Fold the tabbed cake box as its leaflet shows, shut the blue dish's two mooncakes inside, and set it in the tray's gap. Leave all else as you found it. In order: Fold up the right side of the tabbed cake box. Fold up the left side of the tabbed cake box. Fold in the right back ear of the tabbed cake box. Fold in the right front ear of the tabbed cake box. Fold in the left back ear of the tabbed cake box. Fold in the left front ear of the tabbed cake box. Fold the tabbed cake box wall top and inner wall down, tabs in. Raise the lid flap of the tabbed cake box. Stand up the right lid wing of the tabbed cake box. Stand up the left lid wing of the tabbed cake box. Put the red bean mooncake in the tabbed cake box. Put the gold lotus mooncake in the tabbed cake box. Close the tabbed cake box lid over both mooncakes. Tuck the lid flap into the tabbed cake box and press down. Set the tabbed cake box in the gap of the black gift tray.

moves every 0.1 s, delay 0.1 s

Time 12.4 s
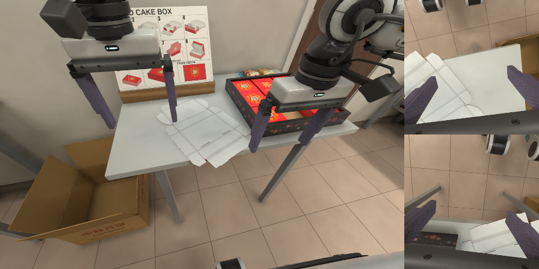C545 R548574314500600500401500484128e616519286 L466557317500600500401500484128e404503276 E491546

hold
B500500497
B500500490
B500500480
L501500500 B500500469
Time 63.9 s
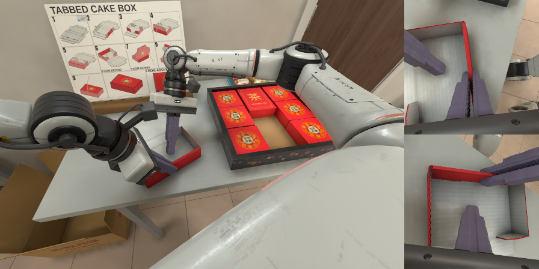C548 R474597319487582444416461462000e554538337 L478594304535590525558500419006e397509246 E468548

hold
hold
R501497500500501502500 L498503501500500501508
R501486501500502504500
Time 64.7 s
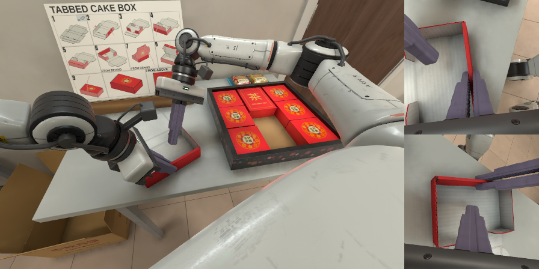C548 R477586321478580445419453465000e562536336 L478594304535590525558500419006e397509245 E468548

R520492481499502506500
R520501477499501506500
R515508482
R508511489499500501500
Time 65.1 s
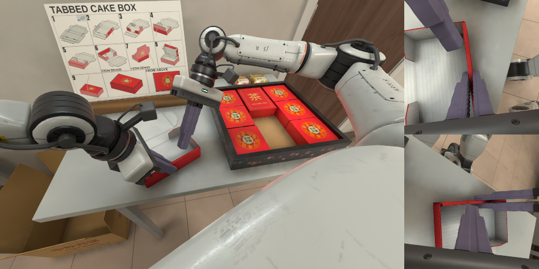C548 R486583313469578446423446467000e578536332 L478594304535590525558500419006e397509245 E468548

R503512495
R501513499
R500514501
R500518501e497501501
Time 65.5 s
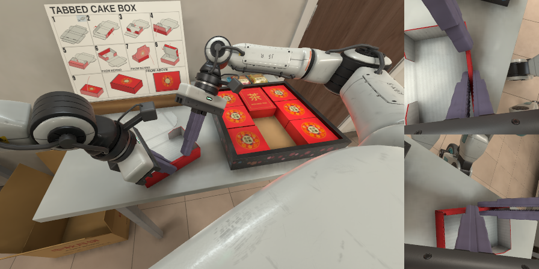C548 R487586311468577445423445468000e581538331 L478594304535590525558500419006e397509246 E468548

R500518501e497500501
Re499503500 L500502501500500500508
hold
hold
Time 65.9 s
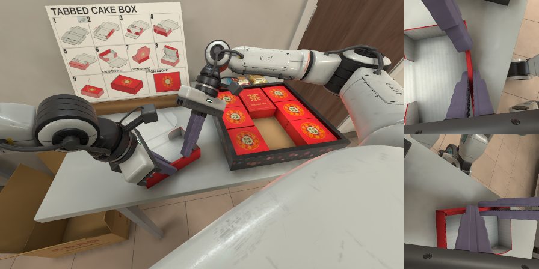C548 R487588311468576444424444468000e582539331 L478596304535591524558500419007e397511246 E468548

hold
hold
hold
hold
R500503500 L500500500500500500490
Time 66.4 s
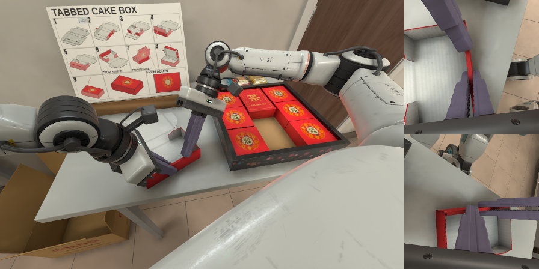C548 R487588311468576444424444468000e582539331 L478596304535591525558500419007e397510246 E468548

R500492502502500498500 L501500499
R499487510507499498500 L507500491
R497487519512499499500 L514500481
R496490523514499500500 L516500477
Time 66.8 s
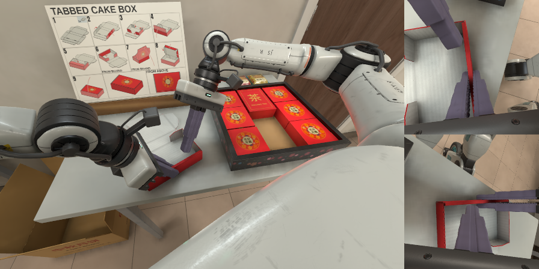C548 R487584314470581449423448464000e581537331 L480596301534591525558500419006e397509246 E468548

R496492524514499500500 L515501479
R496492523514499499500 L510501487
R496492522514498499500
R497494517514498499500
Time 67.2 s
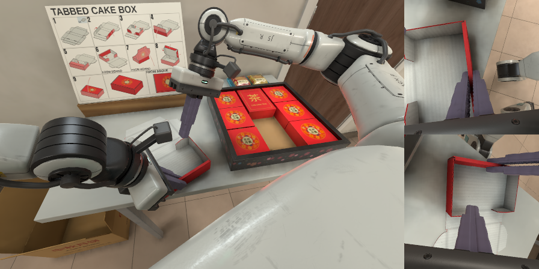C548 R485581324471590467423458452000e578532332 L485596294534591525558500419006e400506246 E468548

R499496511513499499500 L500500500500500500520
R500498506508500500500
hold
R500501500
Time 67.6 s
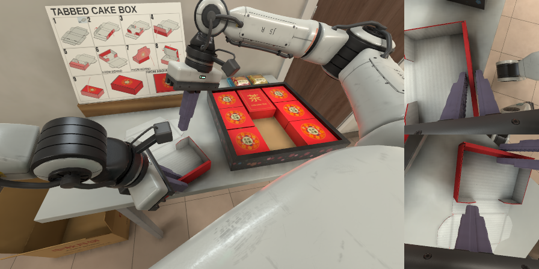C548 R484579329472594480424466445000e577529333 L485596294534591525558500419026e400506246 E468548

R499501501 L499499500
R494501508501500499500e492496502 L497490498
R488502518e485496504 L494479496
R481502529502500499500e476497506 L490472497
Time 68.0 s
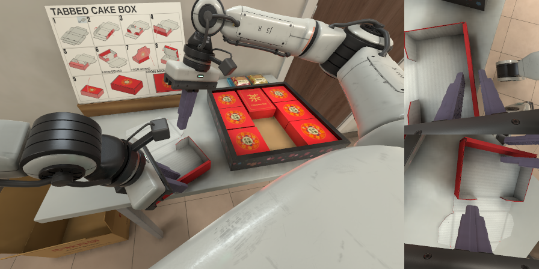C548 R483579331473594481423467445000e575529333 L484593293534590525558500419026e399505245 E468548

R477503537503500498500e467499507 L487470501500502501493
R472505538503500498500e462498506 L482478512503511503500
R468506535503500499500 L479489523507520505480
R464507532503500499500 L479497529510526507500
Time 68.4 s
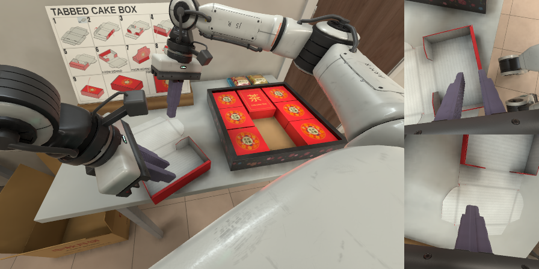C548 R472581347475596484423471444000e562528336 L478582296534591525549505413023e395503239 E468548

R461508528503500499500 L479501530512530508488
R459509526503500499500 L479503530512531509500
R460512524503501499500 L479502530512531509500e499515507
R466519515504501499500 L479502531512531509500e501514508
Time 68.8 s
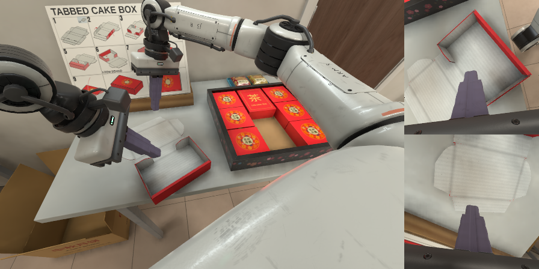C548 R455584359478597486422474443000e540528335 L468582309534591524505524403000e392512240 E468548

R472524506504500499500 L479502531512531508500e502516509
R479522500503500499500 L480504530512531509500e503515509
R487517498503501499500 L480507530513531509500e505515511
R494509498 L483513528513531509500e506517512
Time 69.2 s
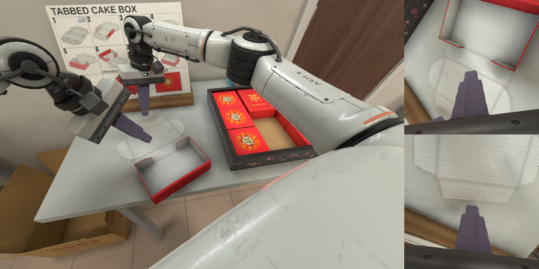C548 R444594361480598491421478442000e523531330 L459583323534591524457538418000e393518244 E468548

R498503499501500500500 L485520526512530508500
L487524525508521506500
L489526521504510503500
L494522512502504502500
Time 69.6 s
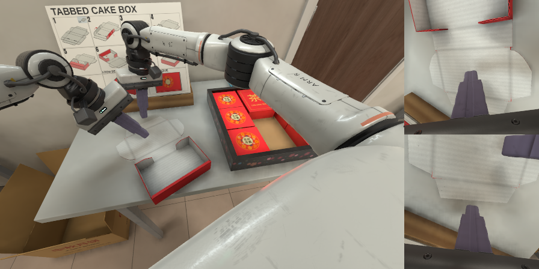C548 R443595361480598492421479442000e522532330 L453592334535591524428542445000e396527250 E468548

L498517504
L499515501
L500515500
L500512500
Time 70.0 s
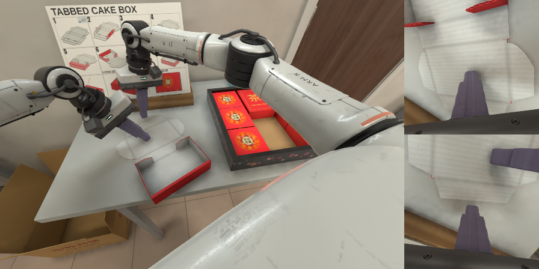C548 R443595361480598492421479442000e522532330 L452599337534591525426542447000e397532252 E468548

hold
hold
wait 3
R499501502
R499502502
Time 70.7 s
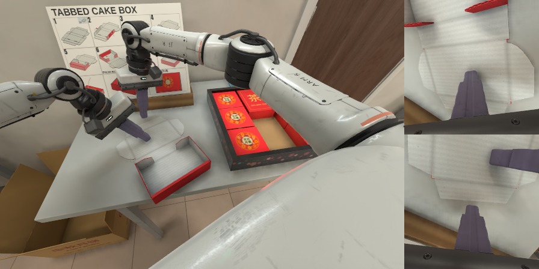C548 R443595361480598492421479442000e522532330 L451599337534591525426543448000e397532252 E468548

hold
hold
hold
R499509503
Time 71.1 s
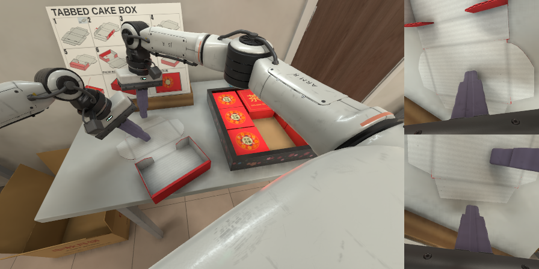C548 R443595361480598492421479442000e522532330 L451599337534591525426543448000e397532252 E468548

R499516504
R499514502
R500507500
R504504495
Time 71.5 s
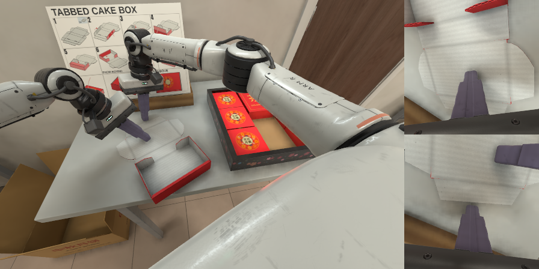C548 R442600362480598492421479442000e521534330 L451599337534591525426542448000e397532252 E468548

R507502491
R506501493
R503500494
R502499495
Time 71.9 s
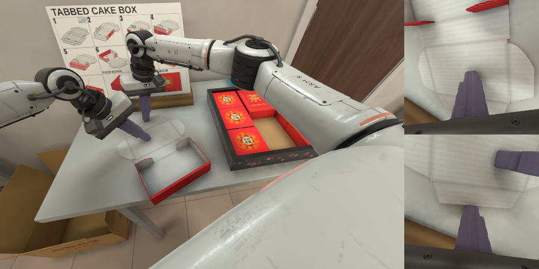C548 R444600360479598494421479442000e526534332 L452599337535590525426543448000e397532252 E468548

R502498496
R502496496
R503496495
R503496494497499500500
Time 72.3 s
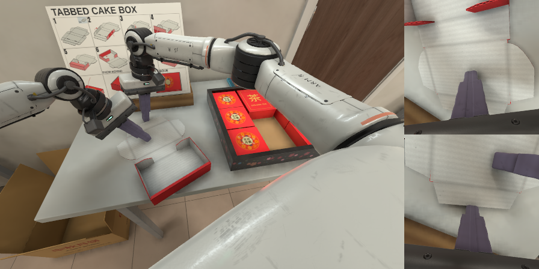C548 R444598359479598494421479442000e526534332 L452599337535590525426543448000e397532252 E468548

R504496494496499501500
R505496493495499503500
R506496493493499505500
R508498494492499505500
